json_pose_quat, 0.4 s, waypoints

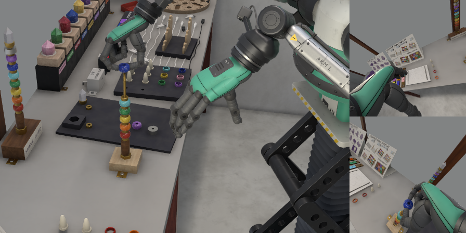R 526 -126 1084, 2 34 -94, 100 -6 0, 12, tips 18 27 107, 17 65 108, 6 44 63, -10 42 56, -22 41 51. L 432 250 1174, 0 0 -100, -100 0 0, 96, tips 15 12 123, 21 -106 124, 4 -106 125, -13 -107 122, -28 -104 102. Base. Camera 712 1075 1751, -21 -81 -55, -97 23 4
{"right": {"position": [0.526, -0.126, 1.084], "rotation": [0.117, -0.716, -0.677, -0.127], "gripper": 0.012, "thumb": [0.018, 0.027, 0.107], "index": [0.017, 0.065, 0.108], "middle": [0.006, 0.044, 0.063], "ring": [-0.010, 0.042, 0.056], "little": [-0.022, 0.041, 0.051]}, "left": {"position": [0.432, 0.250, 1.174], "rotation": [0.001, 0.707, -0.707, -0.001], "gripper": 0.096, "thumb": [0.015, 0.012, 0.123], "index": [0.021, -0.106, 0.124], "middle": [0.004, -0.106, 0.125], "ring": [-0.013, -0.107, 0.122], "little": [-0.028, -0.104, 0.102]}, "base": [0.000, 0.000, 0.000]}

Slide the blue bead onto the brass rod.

{"right": {"position": [0.525, -0.126, 1.036], "gripper": 0.000, "thumb": [0.017, 0.032, 0.105], "index": [0.019, 0.058, 0.105], "ring": [-0.010, 0.043, 0.056], "little": [-0.021, 0.041, 0.051]}}
